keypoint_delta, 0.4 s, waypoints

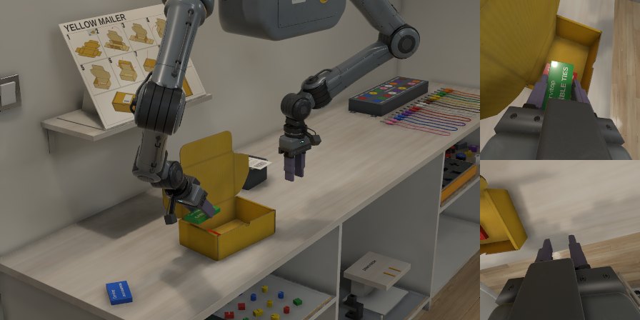R 156 832 2088, 0 100 0, 68 0 74, 35. L -108 844 1869, 38 72 58, 83 1 -56, 48. Base. Camera 969, 0 35 94, 100 1 0

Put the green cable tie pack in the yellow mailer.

R500500500500500500500500500 L530512556512499476533500487
